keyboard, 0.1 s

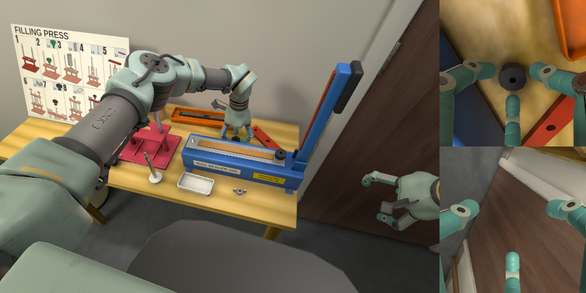R 403 488 244, -1 91 42, 25 -41 88, 80, tips 0 -48 147, 42 24 147, -42 24 147. L 57 587 530, -1 100 0, 4 0 100, 42, tips 0 29 146, 25 -15 146, -25 -14 146. Base. Head 17 50. Camera 1476, 0 77 64, 100 0 0

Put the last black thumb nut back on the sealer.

L> f2 s1 x1
